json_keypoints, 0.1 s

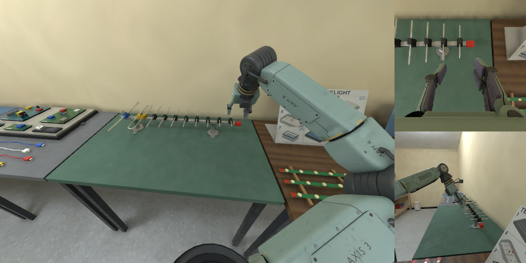R 784 -29 222, 50 6 -86, 13 -99 1, 59. Base. Camera 239 21 505, 77 19 -61, 24 -97 0
{"arm": {"points": [723.5, -36.0, 325.4, 778.5, 10.5, 221.6, 788.6, -68.2, 222.0]}, "base": [0.0, 0.0, 0.000]}

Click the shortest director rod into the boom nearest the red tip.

{"arm": {"points": [709.7, -38.0, 324.5, 764.2, 9.9, 220.5, 774.7, -71.3, 220.8]}, "base": [0.1, 0.1, 0.000]}
